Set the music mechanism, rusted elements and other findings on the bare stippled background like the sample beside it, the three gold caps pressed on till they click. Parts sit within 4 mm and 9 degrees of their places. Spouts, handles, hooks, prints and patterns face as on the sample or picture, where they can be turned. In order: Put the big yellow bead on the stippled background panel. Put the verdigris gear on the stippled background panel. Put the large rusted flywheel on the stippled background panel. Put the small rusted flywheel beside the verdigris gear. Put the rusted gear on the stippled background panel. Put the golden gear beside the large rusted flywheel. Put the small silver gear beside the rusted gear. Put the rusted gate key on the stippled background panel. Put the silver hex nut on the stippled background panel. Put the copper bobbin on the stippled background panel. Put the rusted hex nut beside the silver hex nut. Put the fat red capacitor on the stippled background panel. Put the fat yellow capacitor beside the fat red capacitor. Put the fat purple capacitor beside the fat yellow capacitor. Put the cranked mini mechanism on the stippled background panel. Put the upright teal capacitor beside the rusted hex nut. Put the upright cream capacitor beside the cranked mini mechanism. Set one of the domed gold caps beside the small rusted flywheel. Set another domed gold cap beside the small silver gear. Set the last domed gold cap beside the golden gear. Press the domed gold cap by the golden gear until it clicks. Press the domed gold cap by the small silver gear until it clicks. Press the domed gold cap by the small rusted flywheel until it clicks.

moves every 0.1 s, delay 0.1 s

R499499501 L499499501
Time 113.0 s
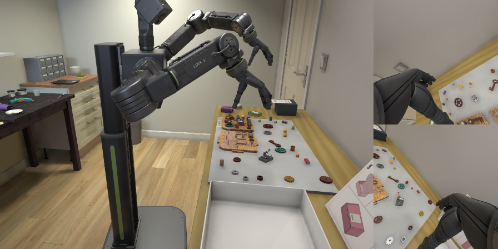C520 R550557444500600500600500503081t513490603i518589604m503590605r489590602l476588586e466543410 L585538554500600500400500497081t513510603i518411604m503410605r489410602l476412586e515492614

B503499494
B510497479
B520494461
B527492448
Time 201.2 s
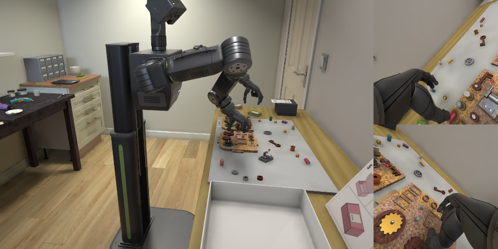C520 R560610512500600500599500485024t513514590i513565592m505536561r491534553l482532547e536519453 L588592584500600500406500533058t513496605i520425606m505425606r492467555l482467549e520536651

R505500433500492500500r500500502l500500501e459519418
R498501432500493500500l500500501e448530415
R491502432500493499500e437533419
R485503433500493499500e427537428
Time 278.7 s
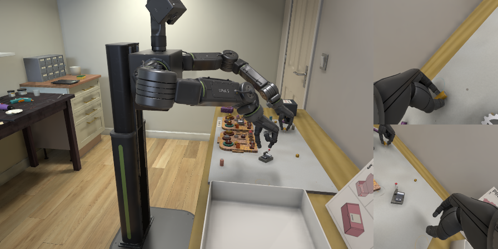C520 R566592447500600501600500502012t512522605i513556605m506537562r492534555l482533550e481534404 L622614548500600500404500529003t513474605i513452606m505463557r492466552l483467547e556540609

L468477493500496500500e495485511
L456478490500496500500m500500498r500500498l500500498e494484512
L446483488500496500500m500500498r500500498
L439487486500496500500
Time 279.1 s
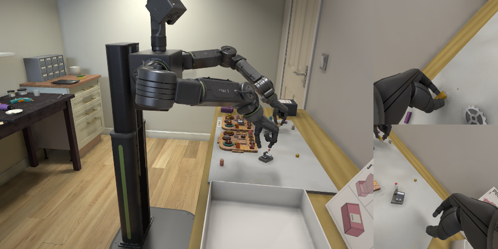C520 R566592447500600501600500502012t512522605i513556605m506537562r492534555l482533550e481534404 L612608546500600500403500525004t513474605i513452606m505463555r492466550l482467545e555536612

L436492485500496501500
L435497485500496501500m500499499r500499499l500499499e499498502
L436501485500496501500e502501496
L438505486500496501500e505503490
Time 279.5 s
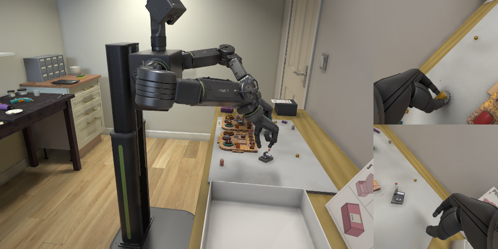C520 R566592447500600501600500502012t512522605i513556605m506537562r492534555l482533550e481534404 L588606540501600500402501520004t513474605i513452606m505462553r492466548l482466544e553534615

L445509487500496501500e508503484
L454512489500496501500r499499499l500499499e509500479
L467516493500496501500e508502479
L479516496500497500500e506506484
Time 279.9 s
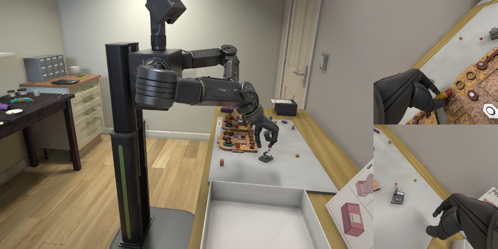C520 R566592447500600501600500502012t512522605i513556605m506537562r492534555l482533550e481534404 L572609536500600500401500515004t513474605i513452606m505462553r491465547l482465543e556534609

L489511499500498500500e503506491
Re502498500 Le501502496
hold
hold
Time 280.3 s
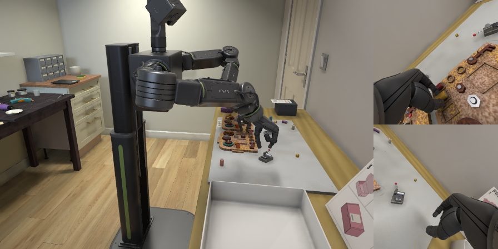C520 R566592446500600501600500502012t512522605i513556605m506537562r492534555l482533550e481534404 L569612536500600500401500513004t513474605i513452606m505462553r491465547l482465543e557535607

hold
L500501501500498500500
L501502501500497500500e502496494
L501503501500497500500e502494492
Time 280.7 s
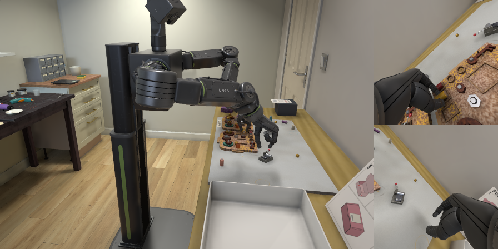C520 R566592446500600501600500502012t512522605i513556605m506537562r492534555l482533550e481534404 L569612536500600500401500512004t513474605i513452606m505462553r491465547l482465543e557536607

L501503501e502491493
L500503501500499500500
L500502501
L499503501
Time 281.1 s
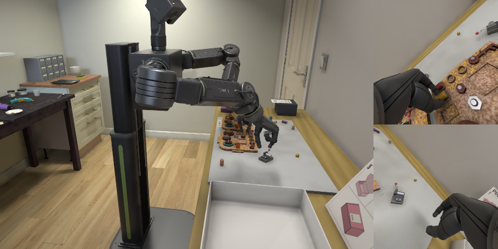C520 R566592446500600501600500502012t512522605i513556605m506537562r492534555l482533550e481533404 L570614536500600500401500510004t513474605i513452606m505462553r491465547l482465543e557534604

L499503501
L499502501
hold
hold
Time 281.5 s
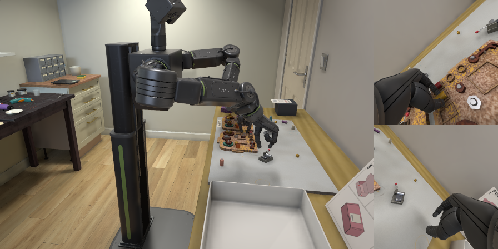C520 R566592446500600501600500502012t512522605i513556605m506537562r492534555l482533550e481533404 L570614536500600500401500510004t513474605i513452606m505462553r491465547l482465543e557534604

L499501501t501492498i501508498r500499500
Lt500497499i500503499
Lt500501500i500499500r500501500
L499500501t500501500i500498500r500501500
L500493501500501500500t500501500i500498500
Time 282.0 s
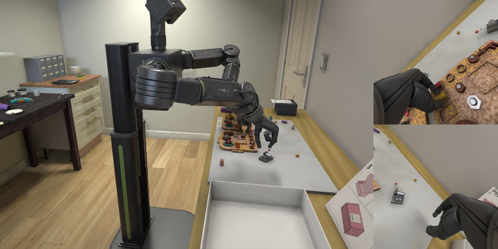C520 R566592446500600501600500502012t512522605i513556605m506537562r492534555l482533550e481533404 L570615536500600500401500510006t512475605i513452606m505462553r491464547l482465543e557534604

L502485502500503500500t500502500i499497500
L511479509500510500500t500505500i499493500m500500501r500500501l500500501
L522479518500516500500t500503500m500499503r500502502
L536483529500520500500t501500499i500496499m500501506r500501505l501502504
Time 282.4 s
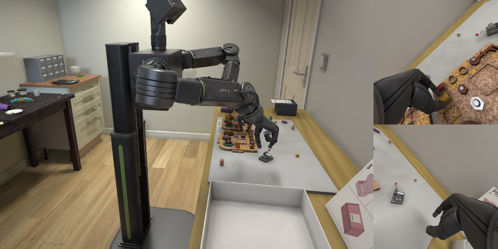C520 R566592446500600501600500502012t512522605i513556605m506537562r492534555l482533550e481533404 L572610537500600500401500516012t512479605i513446606m506462554r491465548l481465543e555530610

L545488536499520500500t500498499m500501503l500501503e475498548
L551493540499518500500m500502504r500500503l501501505e475508546
L553497542499516500500t500499500m500501503r500500502e479511536
L554499542500515499500r500500502l501501502e484512526
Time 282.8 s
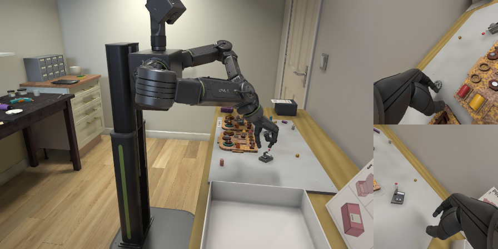C520 R566592447500600501600500502012t512522605i513556605m506537562r492534555l482533550e481534404 L585607547499600500407499536011t512477604i513444605m506463558r491466552l482466547e549529622

L554501542500515499500i500501500m500500502l500500501e489509517
L553503542500515499500r500500502l500500501e494512510
L553504542500515499500l500500501e501513501
L553504541500515499500m500499501
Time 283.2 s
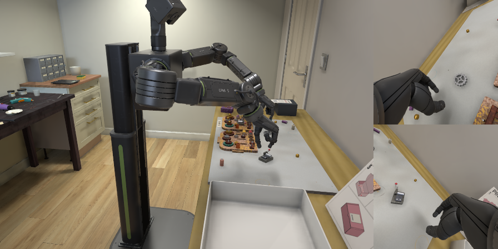C520 R566592447500600501600500502012t512522605i513556605m506537562r492534555l482533550e481534404 L606607562499600500416499554010t513477604i513445605m506464561r492467555l482467550e544534630

L553505541500515499500
L552506539500516499500
L548508536500517499500
L540509530500518499500
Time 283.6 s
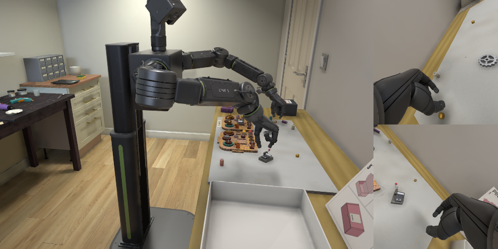C520 R566592447500600501600500502012t512522605i513556605m506537562r492534555l482533550e481534404 L625609576499600500426499568010t513477604i513445605m506463562r492467555l482467550e548543626

L529509523500517499500
L516507513500512499500
hold
hold
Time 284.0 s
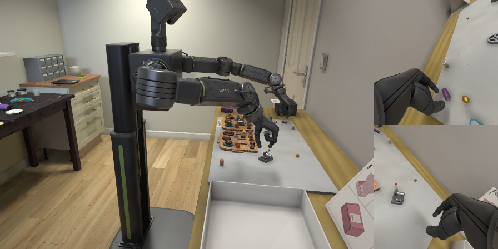C520 R566592447500600501600500502012t512522605i513556605m506537562r492534555l482533550e481534404 L635612583499600500439500580010t513477604i513445605m506463562r492467555l482467550e552551617

hold
hold
L498500498t500504500i500496500
L498501495500501500500t500509500i500491500
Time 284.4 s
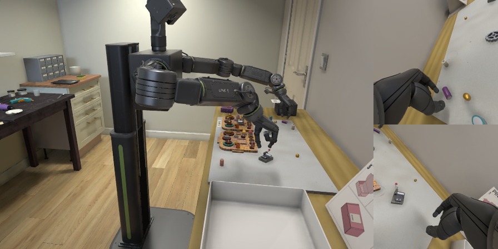C520 R566592447500600501600500502012t512522605i513556605m506537562r492534555l482533550e481534404 L635612583500600500440500580010t513477604i513445605m506463562r492467555l482467550e552551617

L497502493t500510500i500490500
L497504491
L497506492500501500500t500503500
L497508494
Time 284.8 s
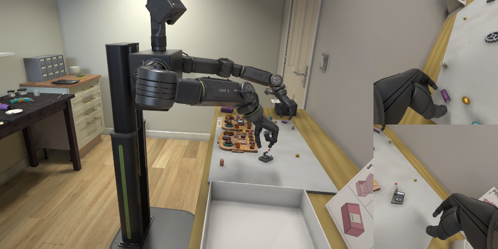C520 R566592447500600501600500502012t512522605i513556605m506537562r492534555l482533550e481534404 L635614581500600500441500581026t512487604i513434605m506463562r492467555l482467550e553552616

L498509497500501500500
L498511499
L499510500
L499508501
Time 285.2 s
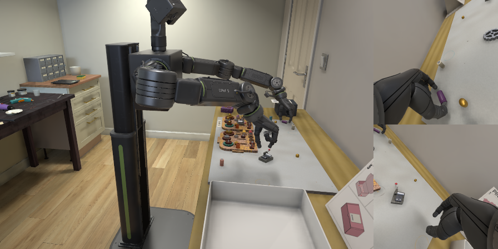C520 R566592447500600501600500502012t512522605i513556605m506537562r492534555l482533550e481534404 L634617580500600500442500581026t512487604i513434605m506463562r492467555l482467550e553554615

hold
hold
L498500500
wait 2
L499498500t501496500i500503500
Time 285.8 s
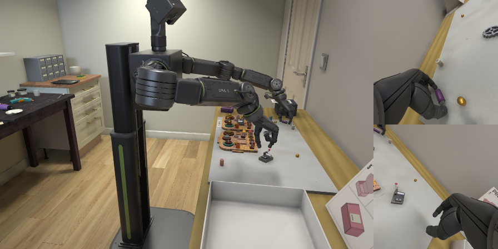C520 R566592447500600501600500502012t512522605i513556605m506537562r492534555l482533550e481534404 L634618580500600500441500581026t512487604i513434605m506463562r492467555l482467550e553555614

L499497500t501494500i500505500
hold
Lt500496500i500504500
Lt500496500i500504500
Li500504500
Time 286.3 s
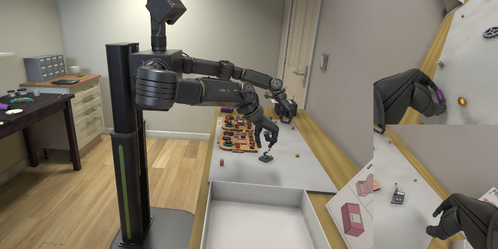C520 R566592447500600501600500502012t512522605i513556605m506537562r492534555l482533550e481534404 L634618580500600500441500581016t513480605i513441605m506463562r492467555l482467550e553554614

Lt500496500i500504500
Lt500498500i500501500
L498499500t500494499i501505499m500500499r500499499l500500499
L498498500t500491498i501508498m500500497r500500497l501500498
L498493500500502500500
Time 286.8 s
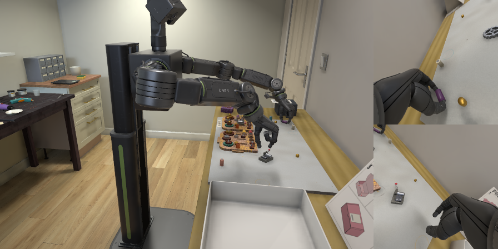C520 R566592447500600501600500502012t512522605i513556605m506537562r492534555l482533550e481534404 L634618580500600500441500581014t513479605i513441605m506463562r492466555l482467550e553554614

L497487499500503500500t501491498i501509498m500500497r500500498l501500498
L490481495500508500500m500500497r500500498l500500498
L480477489500512499500r500500498l500500498e495484515
L466476481500515500500m500500497r500500498l500500498
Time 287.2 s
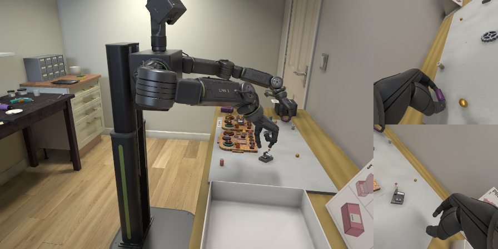C520 R566592447500600501600500502012t512522605i513556605m506537562r492534555l482533550e481534404 L633614579500600500446500584013t513478604i513442605m506463558r492466552l482467547e552551617

L455479474500516500500
L447483469500515501500m500500498r500500498l500499498
L443486465499515500500m500500498r500500498
L440489464499514501500e486488520
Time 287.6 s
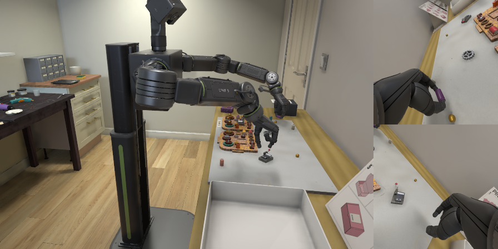C520 R566592447500600501600500502012t512522605i513556605m506537562r492534555l482533550e481534404 L618607570500600501462500592013t513478604i513442605m506463555r492467549l482466545e547545627

L439492463499513501500e490488515
L439494463499513501500m500499499r500499499l500499499
L438497463500513501500
L439498463500513501500
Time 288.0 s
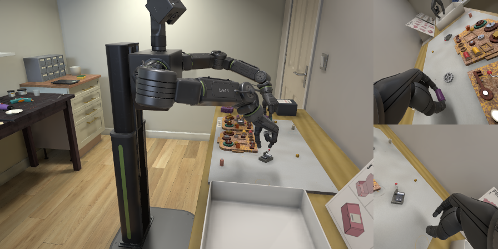C520 R566592447500600501600500502012t512522605i513556605m506537562r492534555l482533550e481534404 L598604558501600500477500597014t513478604i513442605m506463553r492466548l482466544e543542632

L439501463500513501500
L440503463499514501500r500499499e505498494
L442506464499515501500e508499490
L448510468499516501500e510501487
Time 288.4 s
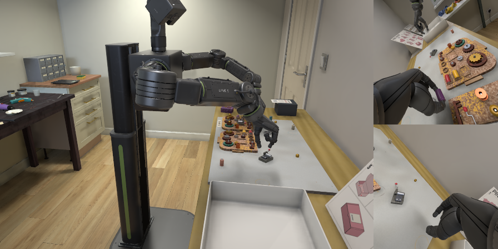C520 R566592447500600501600500502012t512522605i513556605m506537562r492534555l482533550e481534404 L578605546500600500492500600014t513478604i513442605m506462553r492465547l482465543e544540631

L456513474499516501500
L469517483500514501500
L482517490500511500500
L492513496500507500500
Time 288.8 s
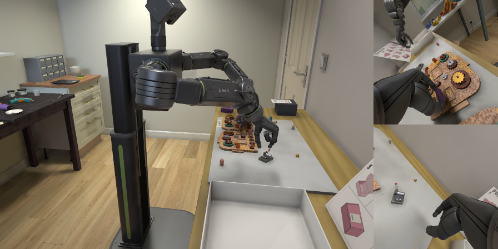C520 R566592447500600501600500502012t512522605i513556605m506537562r492534555l482533550e481534404 L565609538500600500508500600014t513478604i513442605m506462553r492465547l482465543e546542628

hold
hold
hold
hold
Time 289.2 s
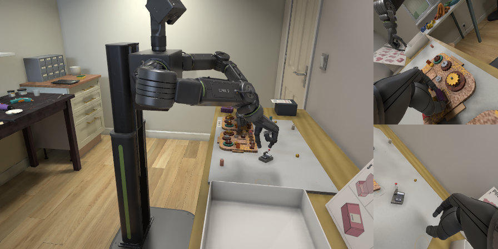C520 R566592447500600501600500502012t512522605i513556605m506537562r492534555l482533550e481534404 L563612537500600500514500599014t513478604i513442605m506462553r492465547l482465543e548544626

L499501500500502500500
L499502500500503500500
L499503500500503500500
L499503501
L499503501
